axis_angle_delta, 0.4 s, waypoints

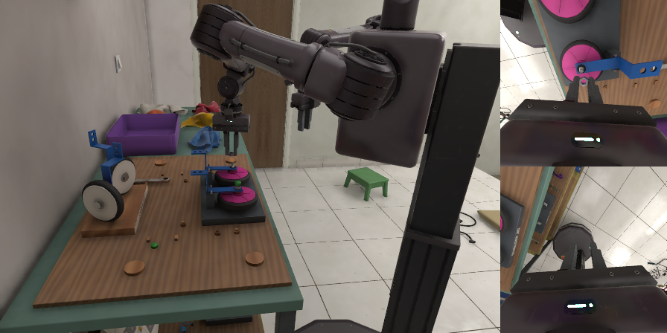R 335 -261 184, 0 0 -100, -29 -96 0, 26. L 487 -21 137, 0 0 -100, 93 37 0, 16. Base. Camera -51 848 531, 43 -81 -40, -88 -48 2

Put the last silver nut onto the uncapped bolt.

right position: 0.0 0.0 0.0
left position: -0.1 0.2 -0.1; gripper: 0.0
base: 0.0 0.0 0.0
